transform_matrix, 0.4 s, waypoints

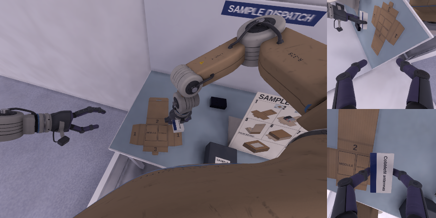R 331 -173 88, 16 -4 -99, -19 -98 0, 43, tips 0 -30 145, 0 29 146. L 393 156 190, 20 -74 -64, -17 62 -76, 70, tips 0 44 147, 0 -43 147. Base. Head -18 57. Camera 83 -20 644, 51 -17 -84, -31 -95 0
right matrix: 0.969 -0.186 0.161 0.331 -0.183 -0.983 -0.035 -0.173 0.165 0.005 -0.986 0.088; gripper: 0.043; thumb: 0.000 -0.030 0.145; index: 0.000 0.029 0.146
left matrix: -0.965 -0.170 0.198 0.393 -0.261 0.622 -0.739 0.156 0.002 -0.765 -0.644 0.190; gripper: 0.070; thumb: 0.000 0.044 0.147; index: 0.000 -0.043 0.147
base: 0.000 0.000 0.000
head: -0.313 0.996

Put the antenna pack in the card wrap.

right matrix: 0.931 -0.324 0.167 0.333 -0.319 -0.946 -0.056 -0.103 0.177 -0.001 -0.984 0.054; gripper: 0.028; thumb: 0.000 -0.006 0.137; index: 0.000 -0.006 0.132
left matrix: -0.965 -0.170 0.198 0.393 -0.261 0.621 -0.739 0.157 0.002 -0.765 -0.644 0.190
head: -0.310 0.995
